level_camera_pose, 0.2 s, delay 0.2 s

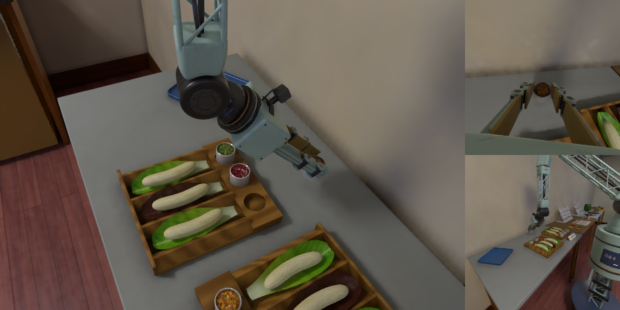R 206 592 551, 72 68 15, 20 0 -98, 47. Base. Camera 689, 3 73 69, 100 -4 0
R552648388572568515520500402047 B500500500

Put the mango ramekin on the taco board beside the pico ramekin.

R531640378573568497495500400046
